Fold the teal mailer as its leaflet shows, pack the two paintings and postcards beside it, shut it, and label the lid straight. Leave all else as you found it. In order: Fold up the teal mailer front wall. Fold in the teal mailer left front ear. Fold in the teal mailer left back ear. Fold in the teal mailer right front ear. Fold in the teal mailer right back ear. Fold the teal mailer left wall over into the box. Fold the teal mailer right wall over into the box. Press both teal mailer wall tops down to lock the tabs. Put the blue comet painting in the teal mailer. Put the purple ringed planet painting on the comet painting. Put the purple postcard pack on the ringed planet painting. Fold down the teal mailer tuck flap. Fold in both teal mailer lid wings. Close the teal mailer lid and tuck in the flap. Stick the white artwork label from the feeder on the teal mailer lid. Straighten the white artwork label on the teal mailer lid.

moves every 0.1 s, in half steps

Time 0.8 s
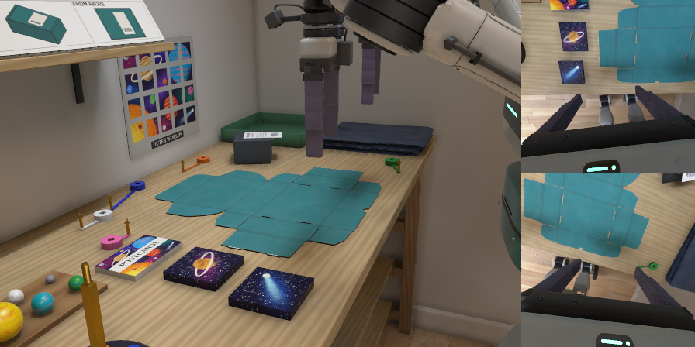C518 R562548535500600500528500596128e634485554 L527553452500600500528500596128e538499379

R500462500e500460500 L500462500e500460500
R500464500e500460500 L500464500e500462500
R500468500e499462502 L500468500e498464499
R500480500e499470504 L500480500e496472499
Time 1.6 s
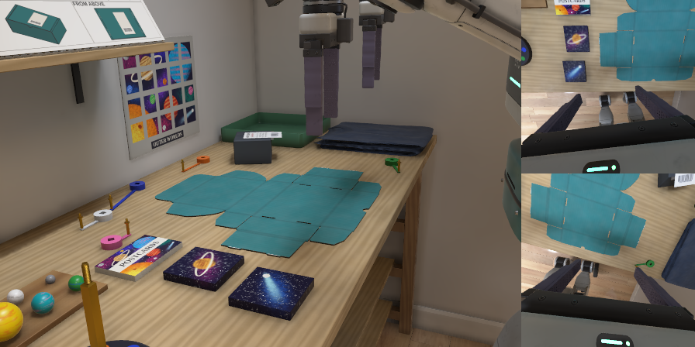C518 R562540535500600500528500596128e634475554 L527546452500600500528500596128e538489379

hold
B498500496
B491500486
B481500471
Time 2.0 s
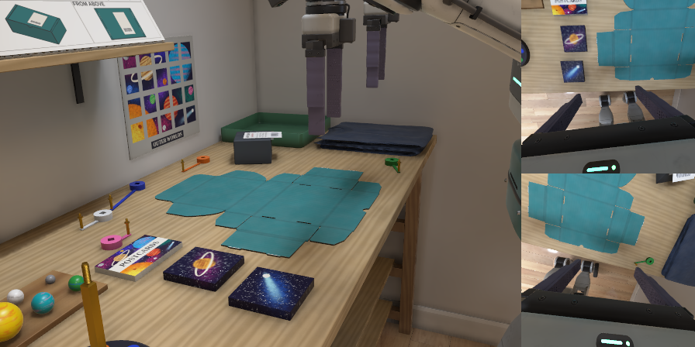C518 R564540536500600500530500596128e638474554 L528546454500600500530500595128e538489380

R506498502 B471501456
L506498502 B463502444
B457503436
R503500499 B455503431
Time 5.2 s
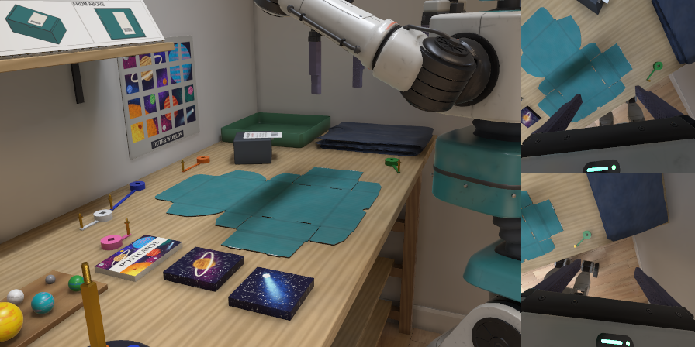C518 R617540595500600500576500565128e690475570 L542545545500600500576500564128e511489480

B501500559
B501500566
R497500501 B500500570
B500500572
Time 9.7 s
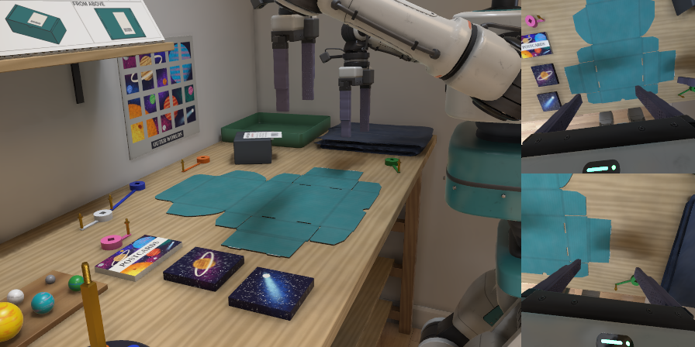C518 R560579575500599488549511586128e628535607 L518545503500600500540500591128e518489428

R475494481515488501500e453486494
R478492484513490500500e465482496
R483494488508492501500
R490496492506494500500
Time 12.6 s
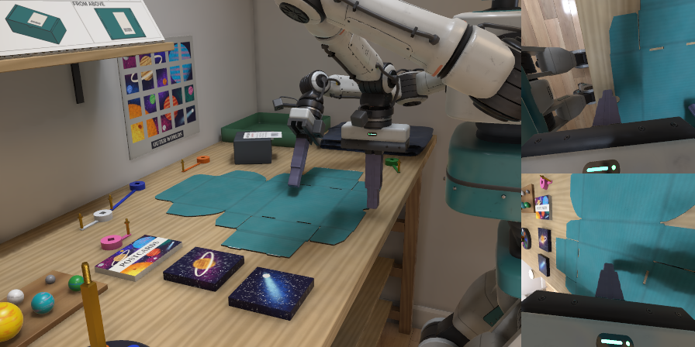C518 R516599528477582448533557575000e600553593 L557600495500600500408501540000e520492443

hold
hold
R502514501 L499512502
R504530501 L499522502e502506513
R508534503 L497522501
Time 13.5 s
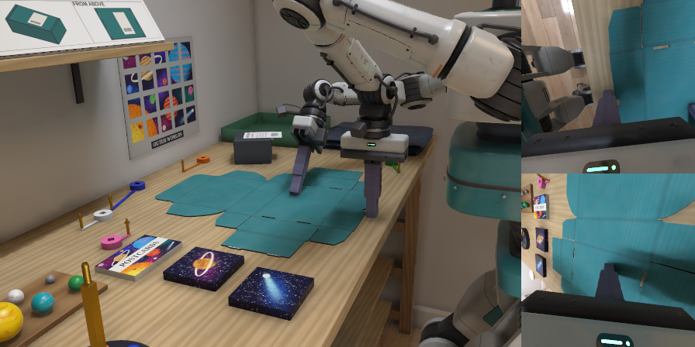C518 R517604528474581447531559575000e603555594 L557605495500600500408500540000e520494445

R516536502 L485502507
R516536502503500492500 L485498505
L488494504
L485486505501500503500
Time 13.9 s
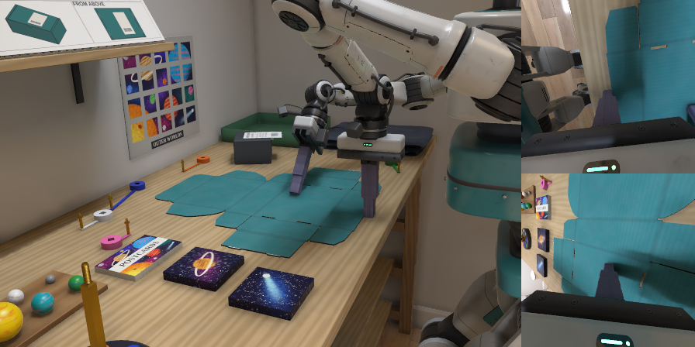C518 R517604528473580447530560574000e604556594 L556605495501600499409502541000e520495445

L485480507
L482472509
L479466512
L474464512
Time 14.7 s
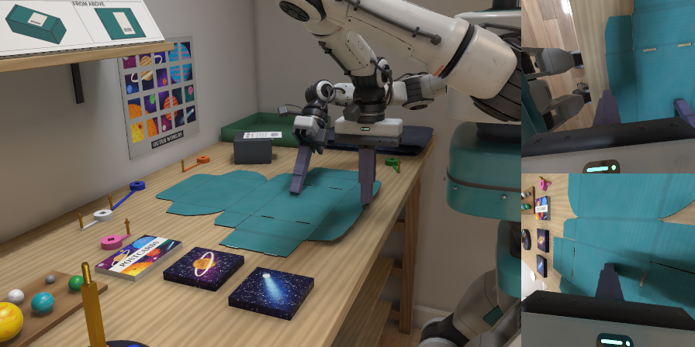C518 R517604529473580447531560574000e604556594 L555598496500600500409500540000e520491442

L510548497e501514526
L490532505
L480510510
L480492508
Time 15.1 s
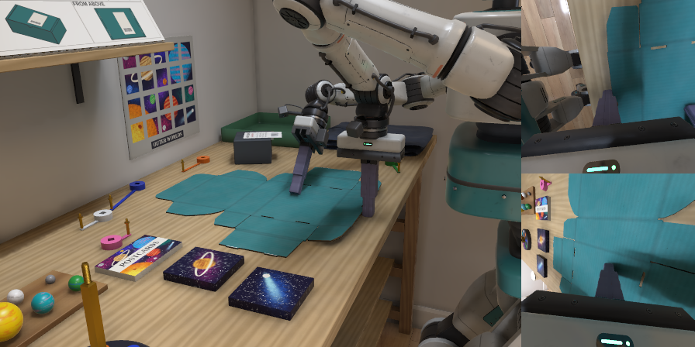C518 R517604529472580447531560574000e604556594 L555605496500600500409500541000e520494445

L483478507
L478470509
L472466513
L460464516
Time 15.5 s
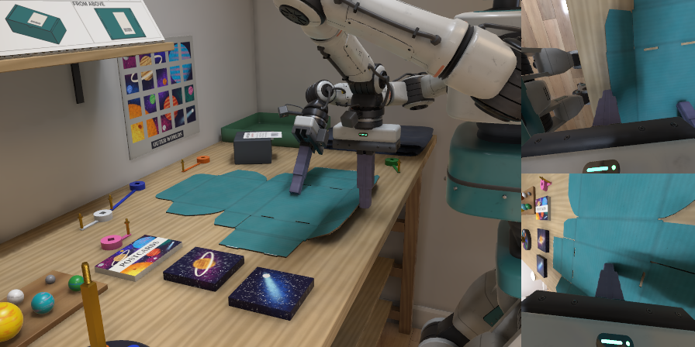C518 R517604529472580447531560574000e604556594 L553599497501600499409501541000e520493442

L450464521
L437466529
L427474533
L422496534
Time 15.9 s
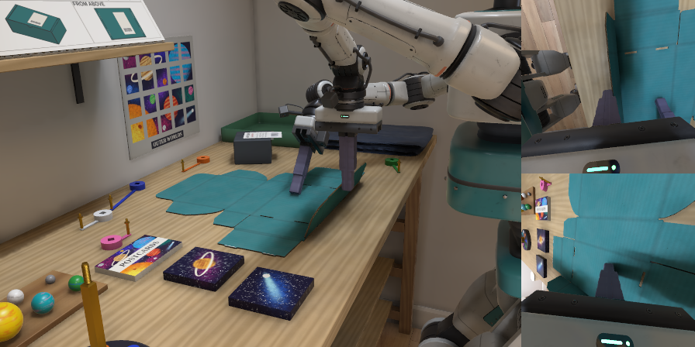C518 R517604529472580447531560574000e604556594 L542591501501600500409501541000e519492437

L430514528
L443532524
L453546519e495524520
L473536510e497516514
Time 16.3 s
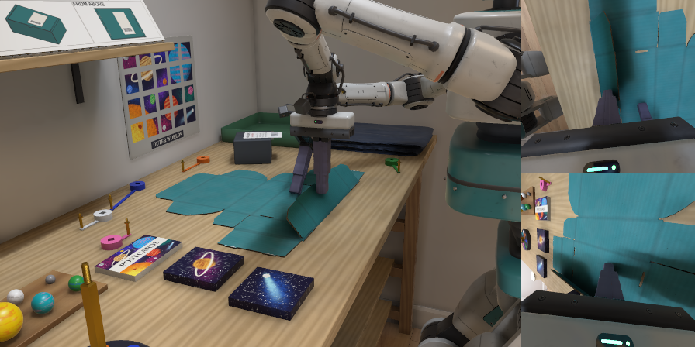C518 R517604529472580447531560574000e604556594 L531595506501600500409500540000e517497440

L489516502
hold
L494512500
hold
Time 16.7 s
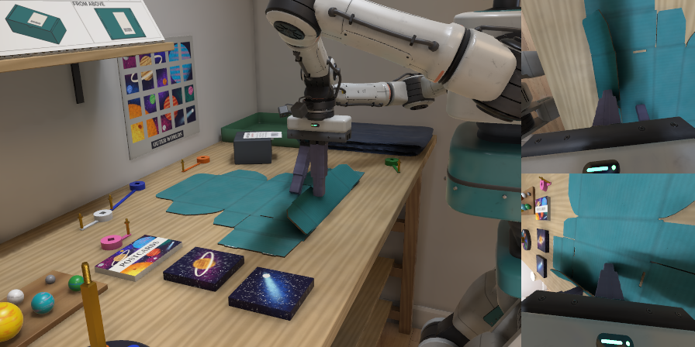C518 R517604529472580447531560574000e604556594 L530597507500600500409500541000e517498440

hold
hold
hold
hold
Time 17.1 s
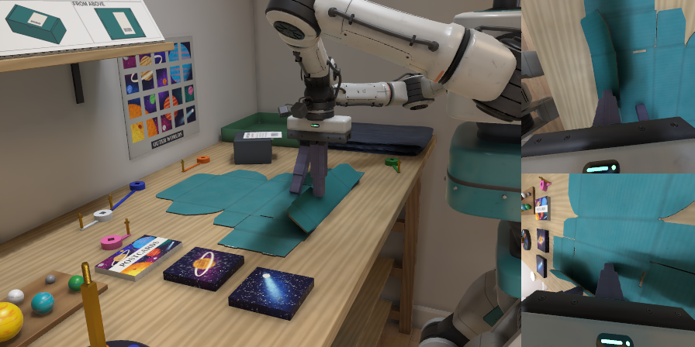C518 R517604529472580447531560574000e604556594 L530597507500600501409500541000e517498440

hold
hold
R510536495 L514484484500502500500
R505536491 L530462468502508501500
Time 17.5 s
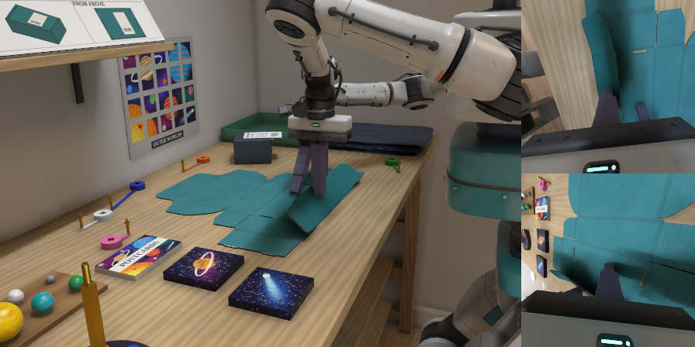C518 R517604529472580447531560574000e604556594 L530597507500600501409500541000e517496439

L530468458508528503500
R505536491 L522484455516546503500
L518496455518554504500
L515502457520558505500e496506416
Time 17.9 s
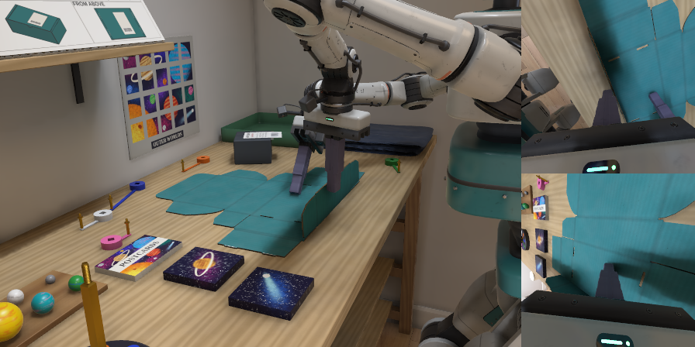C518 R517604529474581448532559574000e603555594 L537591497498599511425491566000e516493424

L511504457520558505500
L507504456520556505500
L502506454518556504500
L497508450519556507500
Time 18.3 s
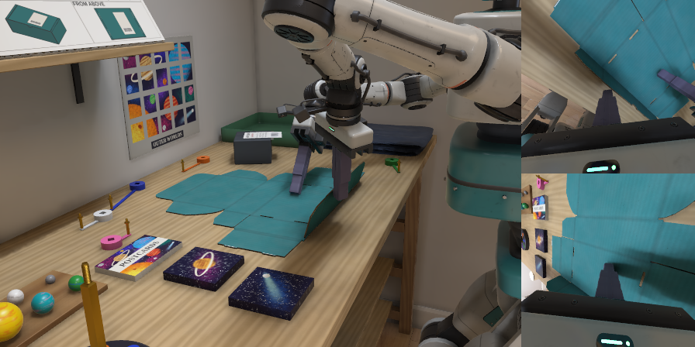C518 R517604529474581448532558574000e603555594 L539591487502596527460477589000e517498402

L491510448521556507500e529540387
L487510447520556509500
L483510447520556509500
L485510446518556509500e554568400
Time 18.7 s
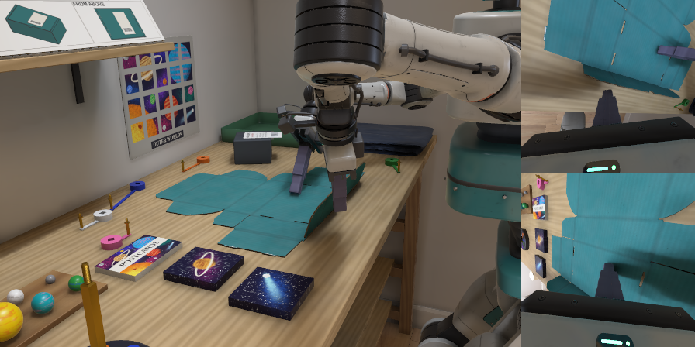C518 R517604529474581448532558574000e603555594 L537593475510591540502460592000e525509377

L483510445520556509500
L485510448518552509500
L491506467511532506500
L495504490503512503500
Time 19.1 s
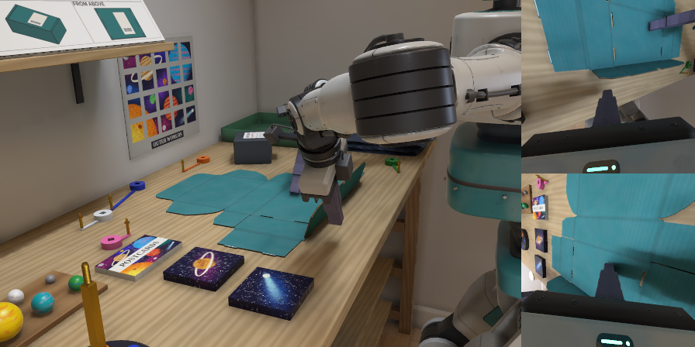C518 R517604529474581448532558575000e603555594 L534594465520587546533450580000e536519362

hold
hold
hold
hold
L496502501
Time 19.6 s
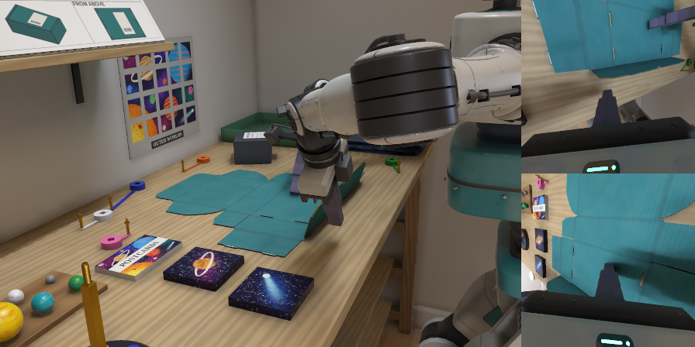C518 R517604529474581448532558575000e603555594 L534595465520587546535450579000e536519362

L495504502
hold
hold
hold
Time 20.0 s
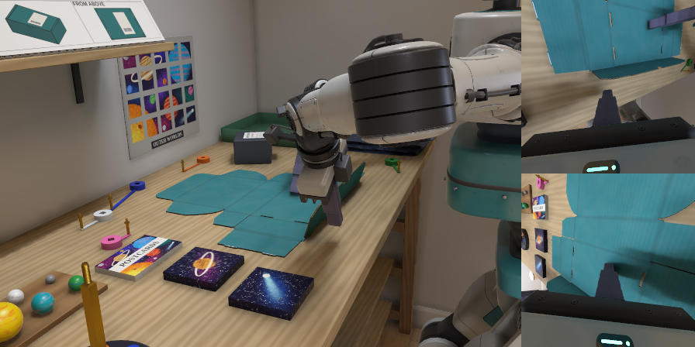C518 R517604529474581448532558575000e603555594 L534595465520587546535450579000e536519363

L466502518500502500500
L436504537500504500500
L428504553
L438504561501502498500e446480570
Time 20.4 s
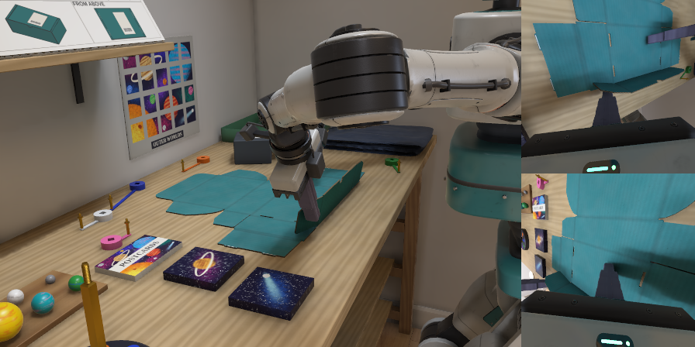C518 R517604529474581448532558575000e603555594 L524595472521587545537450578000e528517371

L457504574
L481506583
L509510582
L528514571
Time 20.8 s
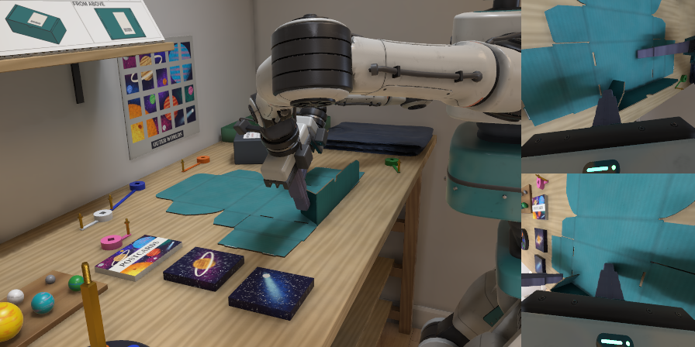C518 R517604529474581448532558575000e603555594 L521596491522586545537450578000e517514388

L544522550
L548528526e489494530
L528520510
L501504504
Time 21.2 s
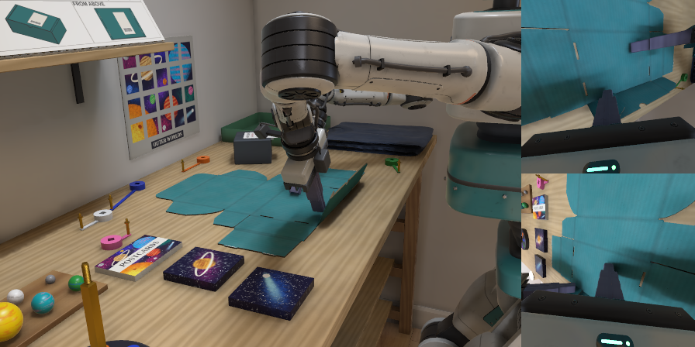C518 R517604529474581448532558575000e603555594 L529600496521586546537450578000e514513396

L457484506
L418470509497500501500
L399470496490500503500
L395480480483500507500
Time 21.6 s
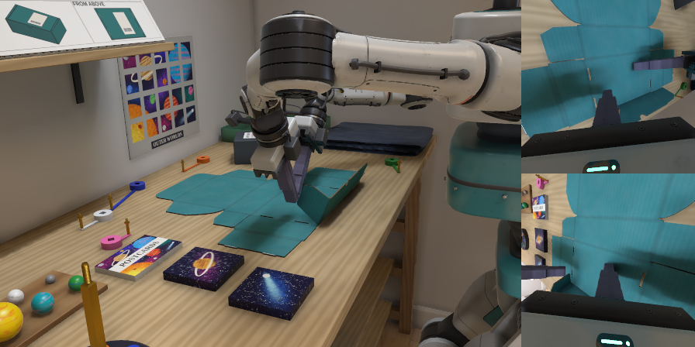C518 R517604529474581448532558575000e603555594 L512594496520589541538454580000e514513397

L394490464475500510500e495474532
L396500457469500515500
L399512456466500518500
L403524461464500517500
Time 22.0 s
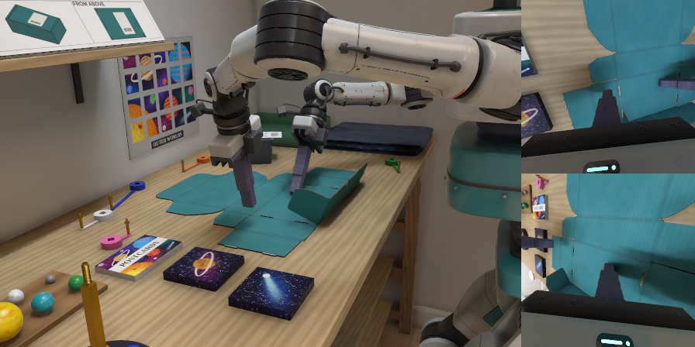C518 R517604529474581448532558575000e603555594 L490595487509598520542478588000e513509406

L408534467464500517500
L416536474466500518500
L448524486477498511500
L480512497
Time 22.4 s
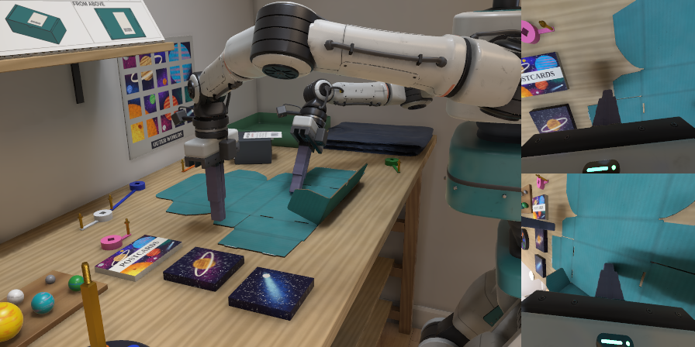C518 R517604529474581448532558575000e603555594 L476600483501600500542500591000e511510420

hold
L498504499
hold
L497506501
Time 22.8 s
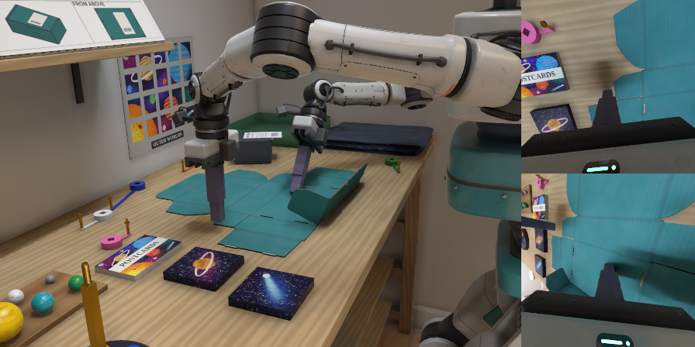C518 R517604529474581448532558575000e603555594 L476600483500600500542500591000e511510421

L497518503
L499530504
L499528502
L499520502
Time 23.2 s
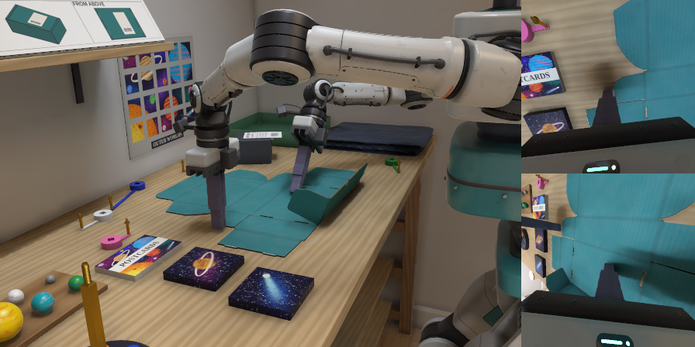C518 R517604529474581448532558575000e603555594 L476605483500600500542500591000e511512421

L501510509
L502504513
L502500511
L502498507e502490505
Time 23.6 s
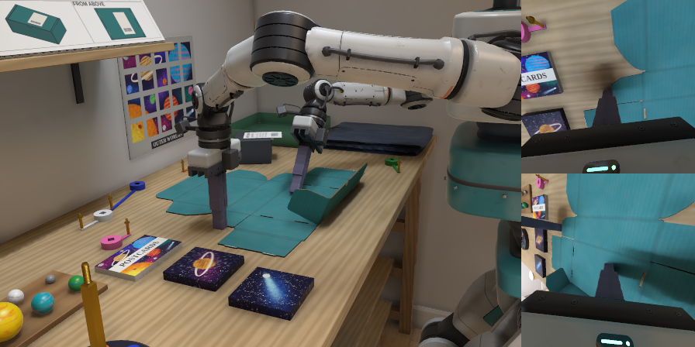C518 R517604529474581448532558575000e603555594 L477605484500600499542501591000e511513423

L501490509
L503480510
L504472514
L506470519
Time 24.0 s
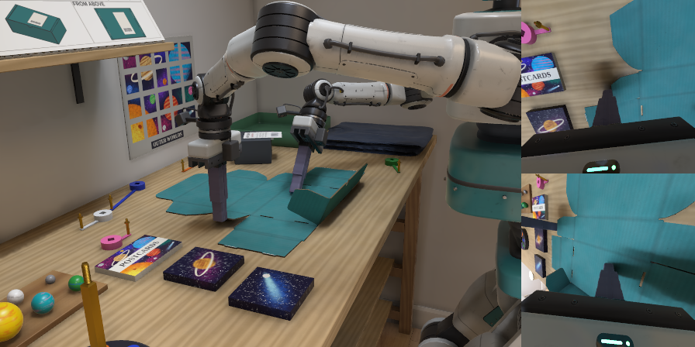C518 R517604529474581448532558575000e602555594 L477600485500600499542501591000e511510423

L508466524
L510472525
L499498502
L487530476
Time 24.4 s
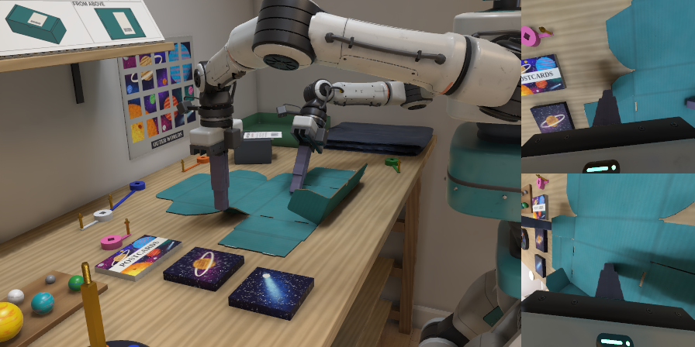C518 R517604529474581448532558575000e602555594 L477597486500600499542501591000e512507424

L486550474
L491552488
L501536509
L505512521
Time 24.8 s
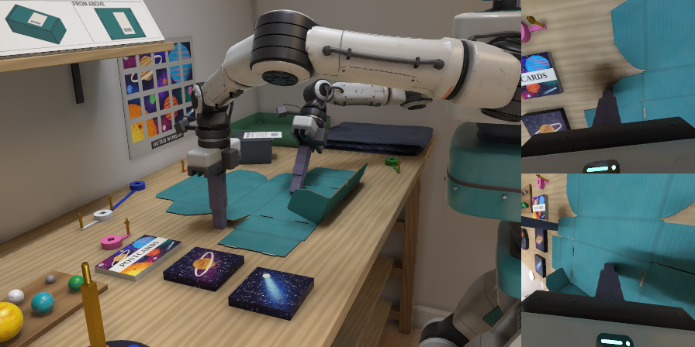C518 R517604529474581448532558575000e603555594 L477605484500600500542500591000e511512422

L506492519
L506482519
L507474524505500498500
L511470529510500495500e503484497
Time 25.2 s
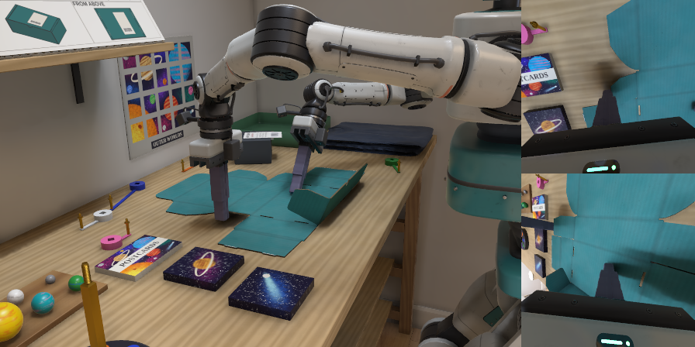C518 R517604529474581448532558575000e602555594 L478600486501600501542499591000e511511424

L514470539515500495500e502488494
L519472547518500491500e502492494
L524476559520500490500
L527482563520500490500
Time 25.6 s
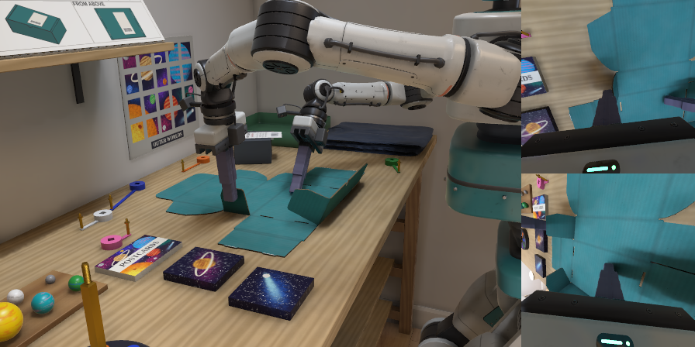C518 R517604529474581447532558575000e603555594 L483593497506599513542485589000e511508423

L529496568523500489500
L530516572520500490500
L525536562505500498500
L519546547490500505500
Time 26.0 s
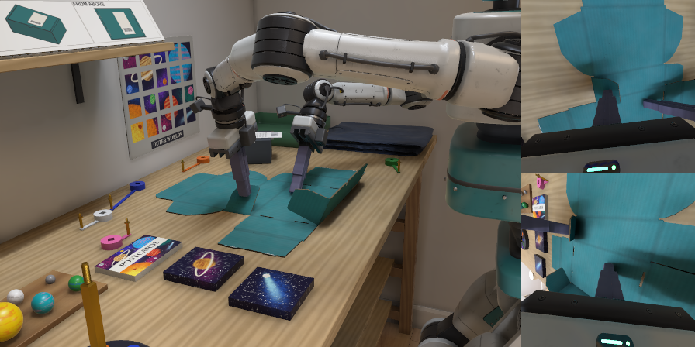C518 R517604529474581448532558575000e603555594 L489597511510597521541477588000e511513428

L513544534485500507500
L508536524485500507500
L502522513
L501504503500500500500
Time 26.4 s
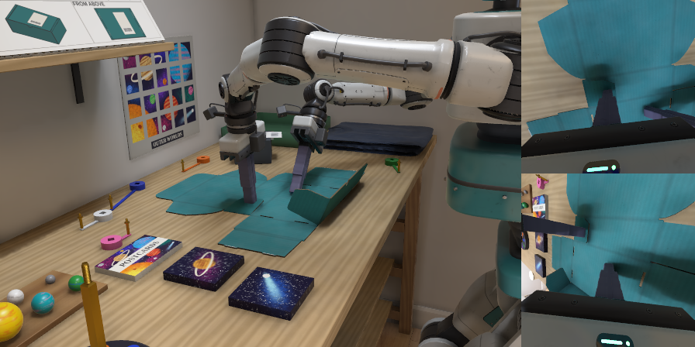C518 R517604529474581448532558575000e602555594 L491603515506599512542486590000e513514439

L508482488515500493500
L521460469526500488500e487482404
L537456449526500488500e494474385
L548466443519500490500
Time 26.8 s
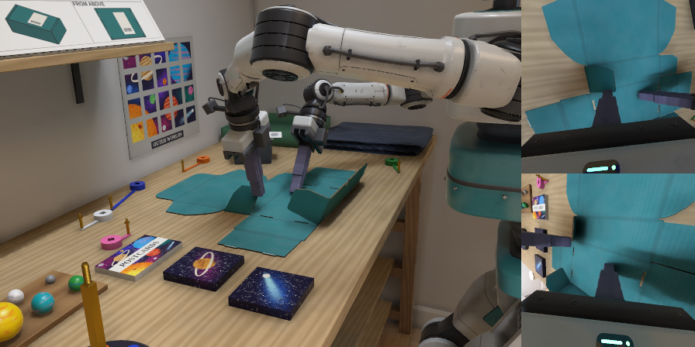C518 R517604529474581448532558575000e603555594 L498595507512595528540469586000e511511422

L532484463511500493500
L508496488
L498504499
hold
